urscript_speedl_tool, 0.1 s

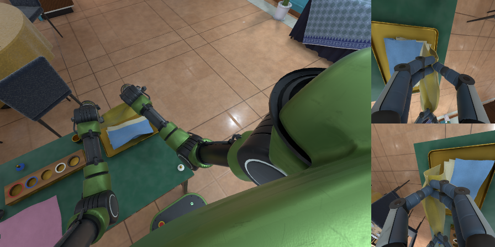R -289 739 558, -15 96 25, 51 29 -81, 0, tips 0 -9 141, 12 2 144, -12 0 145. L -451 739 457, -15 96 25, -51 -29 81, 0, tips 0 8 143, 12 -5 144, -12 -5 145. Base. Head -32 60. Camera 902, 0 87 50, 100 0 0

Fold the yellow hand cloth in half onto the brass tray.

speedl(in_tool([-0.001, -0.122, 0.074, 0.16, -0.06, 0.02]), a=5) # right
rq_move(255) # right
set_thumb([0.000, 0.000, 0.000]) # right
set_index([0.000, 0.000, 0.000]) # right
set_middle([0.000, 0.000, 0.000]) # right
speedl(in_tool([-0.005, 0.112, 0.068, -0.21, -0.01, 0.01]), a=5) # left
rq_move(255) # left
set_thumb([0.000, 0.000, 0.000]) # left
set_index([0.000, 0.000, 0.000]) # left
set_middle([0.000, 0.000, 0.000]) # left
set_base([0.000, 0.000, 0.00])
set_head([0.00, 0.00])
